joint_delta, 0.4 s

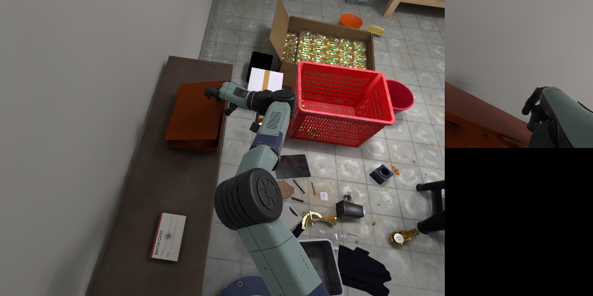R joints 139 -67 123 69 129 83 -108, 679 343 101, 17 57 -81, 23 77 59, 31, tips 16 15 107, 16 78 107, 6 44 74, -10 40 66, -22 39 60. Camera 121 285 807, 49 1 -87, 13 -99 6

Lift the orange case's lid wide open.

R469546474445477455593499t500500500i500500500m500500500r500500500l500499500
